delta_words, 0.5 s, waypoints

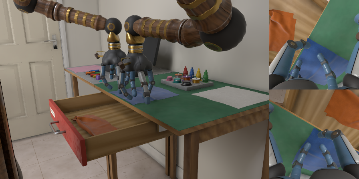R 2 280 955, 0 100 0, -26 0 96, 160, tips 0 -139 160, 30 0 179, 0 40 179, -29 0 179. L -99 280 1135, 0 100 0, -27 0 96, 195, tips 0 139 160, 30 0 179, 0 -81 184, -29 0 179. Base. Camera 1134, -1 26 97, 100 3 0

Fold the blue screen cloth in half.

R right 13 up 3 away 7 open 1t500500499i500500500m500499500r500500500 L right 12 up 2 away 7 close 18t500500500i500500500m500524499r500500500 B500500500
